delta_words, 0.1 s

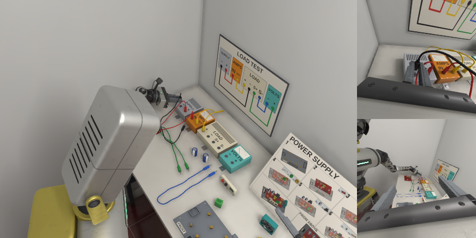R 193 691 307, -36 7 93, 84 -40 36, 110. L 3 1016 1122, 89 38 26, 28 0 -96, 12. Base. Camera 1961, 0 72 69, 100 0 0

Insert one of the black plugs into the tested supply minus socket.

R right 0 L down 8 tipaway 0 close 12 B500500500
